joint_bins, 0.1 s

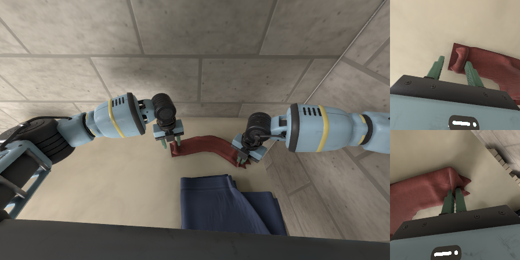R joints 116 38 -112 106 -96 69 -73, 468 -180 16, 0 -1 -100, -61 -79 1, 6. L joints 99 29 -83 93 75 -89 82, 518 124 42, 0 0 -100, 32 -95 0, 50. Torso joints 415. Base. Head 3 49. Camera 187 4 520, 66 3 -75, 5 -100 0

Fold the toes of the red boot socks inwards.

128 128 128 128 128 128 128 17 128 128 128 128 128 128 128 117 128 128 128 128 128 128
